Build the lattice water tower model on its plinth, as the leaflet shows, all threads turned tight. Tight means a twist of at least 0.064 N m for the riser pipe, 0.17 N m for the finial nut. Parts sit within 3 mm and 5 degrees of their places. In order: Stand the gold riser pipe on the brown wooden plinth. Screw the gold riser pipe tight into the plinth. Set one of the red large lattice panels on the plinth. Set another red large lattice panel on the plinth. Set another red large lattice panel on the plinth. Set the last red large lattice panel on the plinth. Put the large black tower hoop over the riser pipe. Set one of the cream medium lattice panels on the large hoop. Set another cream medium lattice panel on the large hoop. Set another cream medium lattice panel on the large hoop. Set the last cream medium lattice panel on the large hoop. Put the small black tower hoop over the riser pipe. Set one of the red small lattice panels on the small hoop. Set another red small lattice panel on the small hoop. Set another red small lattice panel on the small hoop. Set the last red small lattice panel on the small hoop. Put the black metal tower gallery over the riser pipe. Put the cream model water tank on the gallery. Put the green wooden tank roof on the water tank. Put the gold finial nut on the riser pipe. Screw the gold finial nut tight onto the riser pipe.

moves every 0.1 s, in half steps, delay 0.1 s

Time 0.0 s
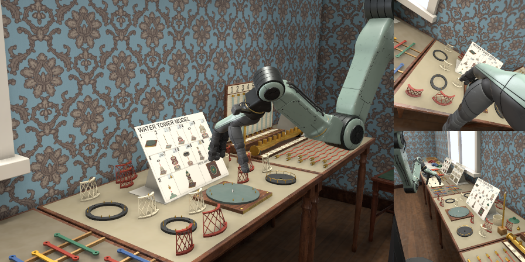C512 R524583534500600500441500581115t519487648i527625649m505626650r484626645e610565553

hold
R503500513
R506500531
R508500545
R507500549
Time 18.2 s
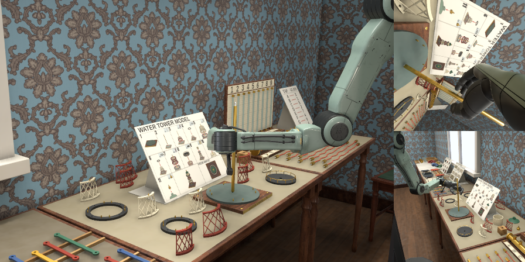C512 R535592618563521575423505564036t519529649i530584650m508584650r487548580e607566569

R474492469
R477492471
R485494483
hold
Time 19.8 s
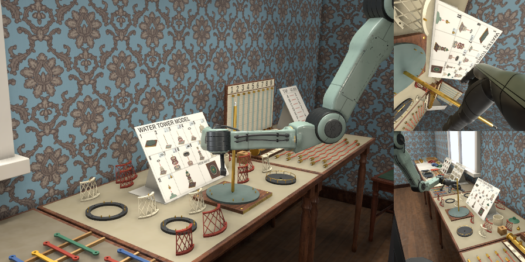C512 R530590611563521575423505564081t519487647i520623649m508552593r487548580e601563566

hold
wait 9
Rt500508501i499496501
Rt500512501i499493501
Rt500513501i500491501
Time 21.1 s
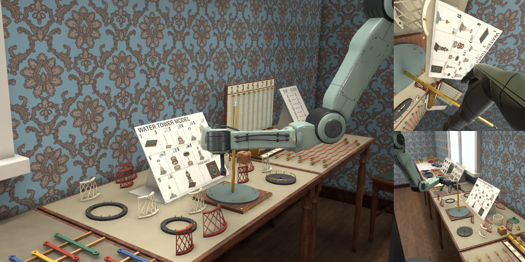C512 R530590611563521575423505564075t519492648i520620650m508552590r487548580e601563566

Rt500511500i500492499
Rt500511500
Rt500511500
Rt500511500i500498499
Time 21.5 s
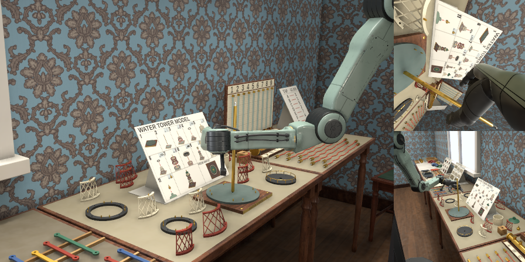C512 R530590611563521575423505564054t519507649i519608650m508552590r487548580e601563566

Rt500511500i500494500
Rt500510500i500490500
Rt500509500i500489500
Rt500509500i500489500
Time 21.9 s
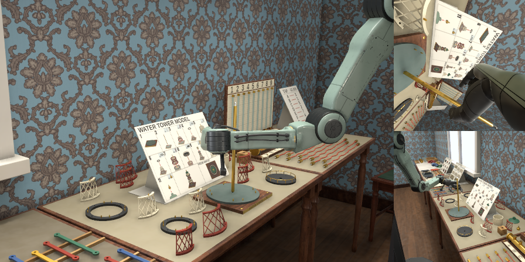C512 R530590611563521575423505564037t519520649i519601650m508552590r487548580e601563566

Rt500508500i500490500
Rt500501500i500489500
Rt500502500i500495500
Rt500502500i500495500
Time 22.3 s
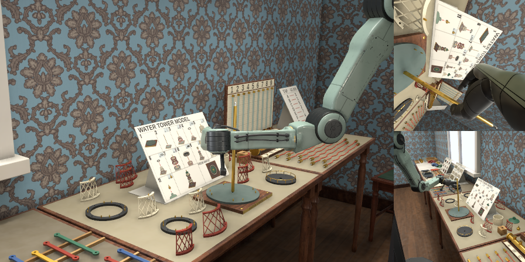C512 R530590611563521575423505564024t519527649i520587650m508552590r487548580e601563566

Rt500503500i500496500
Ri500495499m500500499r500500499
Ri500499500m500501500r499500500
Rt500502500i500498500r499500500
Rt501507498i501493499m500500498r500500498
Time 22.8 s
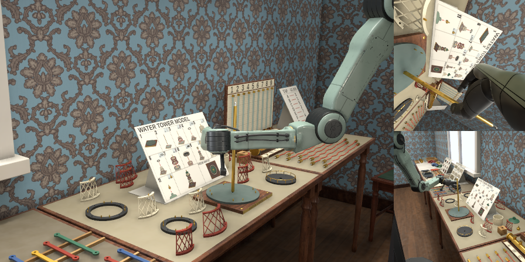C512 R530590611563521575423505564019t519529649i520583650m508552589r487548579e601563566

Rt500501500i500499500m500499500r501500500
Rt500498500m500500501
hold
R500496500
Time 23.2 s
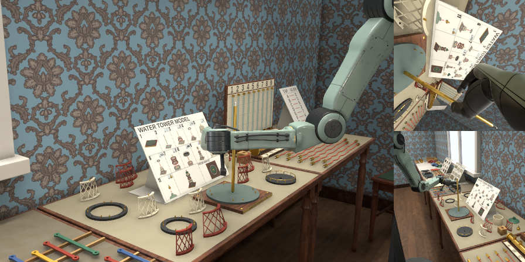C512 R530590611563521575423505564016t520531648i520581650m508552589r487548579e601563566

R500484500e500484500
R500468500e500466500
R500456500e500458500
R500448500e503460500
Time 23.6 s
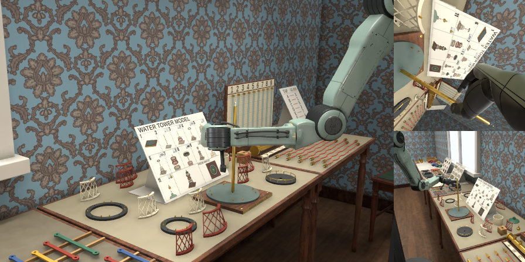C512 R530587611563521575423505564019t520530648i520583650m508553590r487548579e601559566

R500454500e503462500
R502460501e502462501
R502462501e502462501
R500462500e500462500
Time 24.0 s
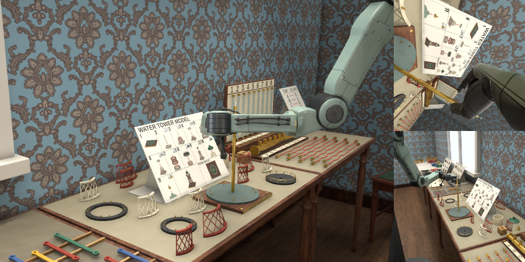C512 R530576611563521575423505564019t520530648i520583650m508553590r487548579e601551566

R501464498e500462500
R501472498e500460500
R500486500e500470500
hold
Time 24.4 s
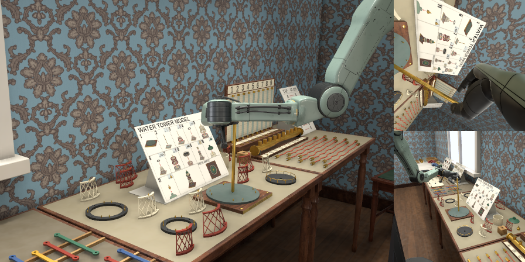C512 R530568611563521575423505564019t520529648i520583650m508553590r487548579e601542566

hold
hold
hold
R502492501495500503500
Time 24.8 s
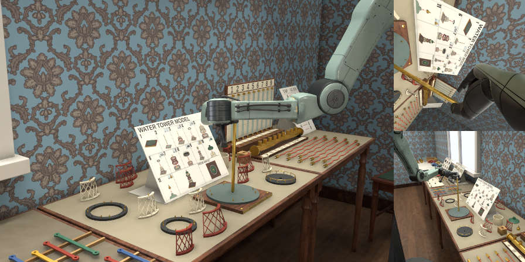C512 R530568611563521575423505564019t520529648i520583650m508553590r487548579e601541566

R503484503488498508500
R506474502484498513500
R507466503479500517500
R506460505474500520500
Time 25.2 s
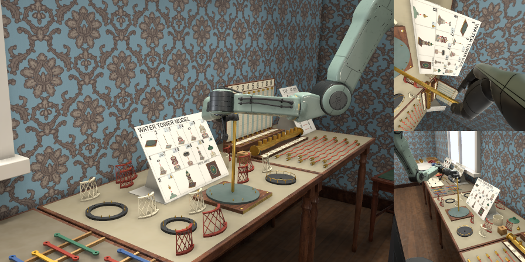C512 R530565612561530573422506562019t520529648i520583650m508553590r487548579e604542567

R506460505471500523500
R506462505471500523500
R506466505471500523500
R508468506473502524500
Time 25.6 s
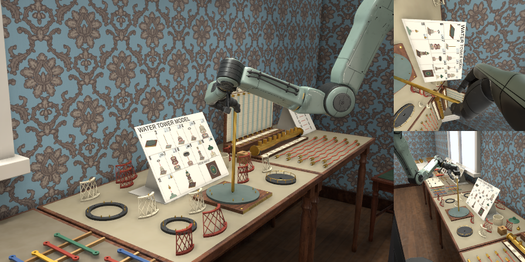C512 R531558612553555564421506561019t520529648i520583650m508553590r487548579e608544570

R507472508474502523500
R507476508472500521500
R508478509471500523500
R508480512471502523500
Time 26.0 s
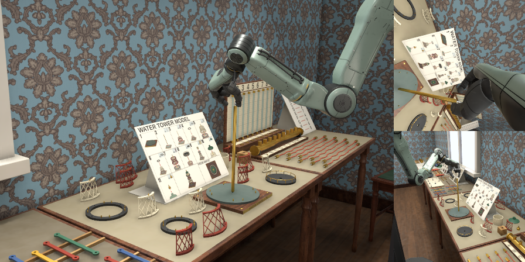C512 R532552613541576550420504560019t520529648i520583650m508553590r487548579e610545573

R510482513471502523500
R512484514471500523500
R512486517471502523500
R512488517473502524500
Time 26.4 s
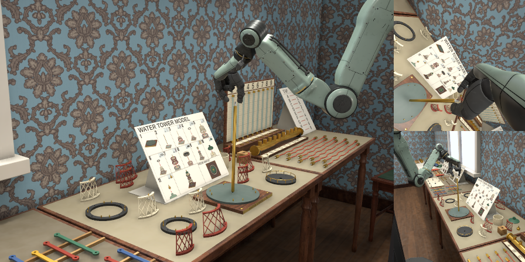C512 R534549615526592530420503559019t520529648i520583650m508553590r487548579e614546577

R512490520473502524500
R512492520474500523500
R512494517477500520500
R508496512483502515500
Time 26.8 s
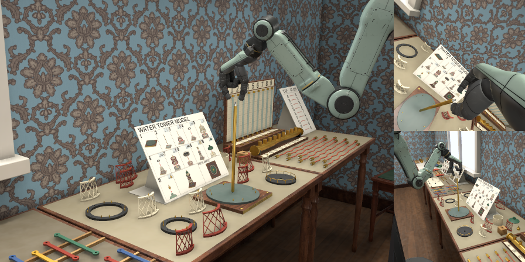C512 R535547618510599512420501560019t520529648i520583650m508553590r487548579e619547582

R507498508490502510500
R503498503493500505500
R500500500499500502500
hold
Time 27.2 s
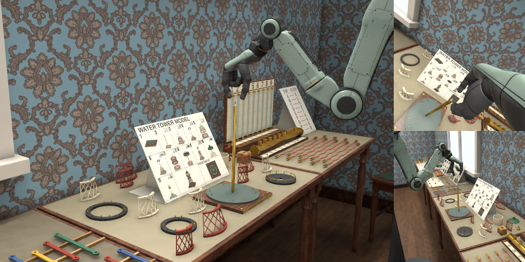C512 R537546619500600500420500560019t520529648i520583650m508553590r487548579e622548583

R500500500
R500502500
R500514500
R499528502
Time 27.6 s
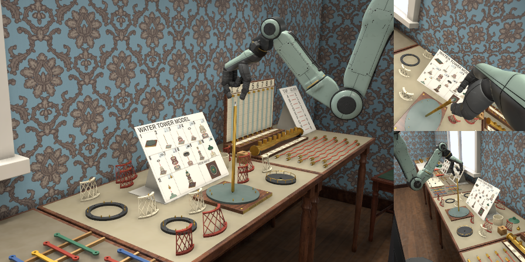C512 R536547619500600500420500560019t520529648i520583650m508553590r487548579e622548583

R499536502
R500540500
R499542502
R499542502
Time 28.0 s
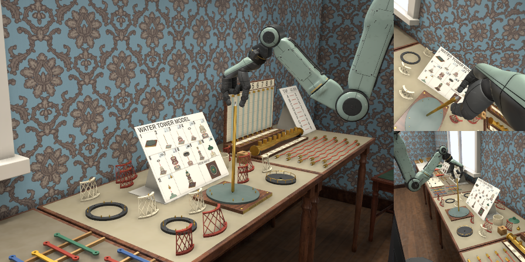C512 R536554620500600500420500560019t520529648i520583650m508553590r487548579e627549581

R499536502
R500528500
R500514500
R500504500
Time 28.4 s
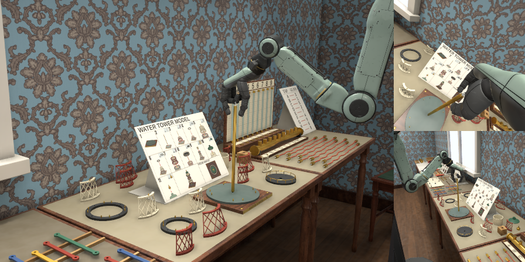C512 R536562620500600500420500560019t520529648i520583650m508553590r487548579e631550580

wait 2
Rt500501500i500499500
Rt500504500i500496500
hold
Rt500504500i501495500
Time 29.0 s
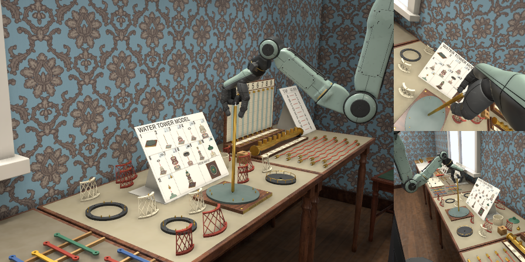C512 R536563620500600500420500560017t520531648i520582650m508553590r487548579e632550580

Rt500503500i501495500
Rt500503500
Rt500503500i500495500
Rt500503500i500496500
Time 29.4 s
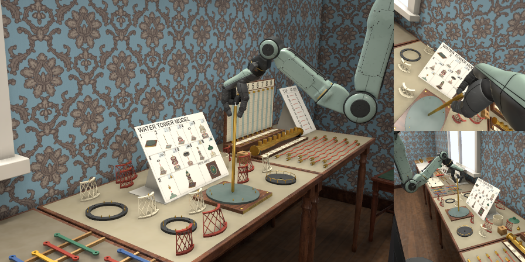C512 R536563620500600500420500560010t520535648i521576650m508553590r487548579e632550580

Rt499503500i500495500
Rt499504500i500495500
Rt500504500i501495500
Rt500499500i501495500
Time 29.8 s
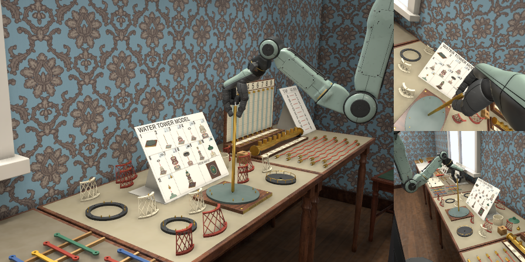C512 R536563620500600500420500560004t519538649i521570650m508553590r487548579e632550580

Ri501495500
Rt500504499i500497499m500500499
Rt501511498i501492497m500500497r500500498
Rt501516495i502487494m500499496r500500496
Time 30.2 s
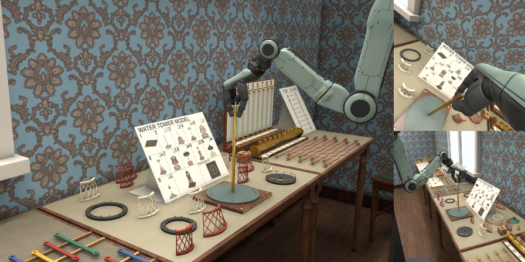C512 R536563620500600500420500560002t519538649i522566651m508553590r487548579e632550580

Rt502516495i503486494m500500496
Ri503485494m500500496r500500496
Rt501515496m500500496r500500497
R501496498m500500496r500500497
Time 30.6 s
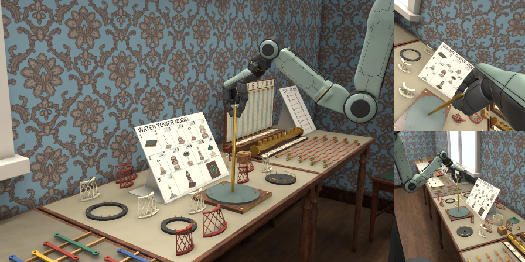C512 R536563620500600500420500560000t519541648i523566650m508553585r487548575e632550579

Rm500500496r500501497
R503496500
Rm500500496r500501497
hold
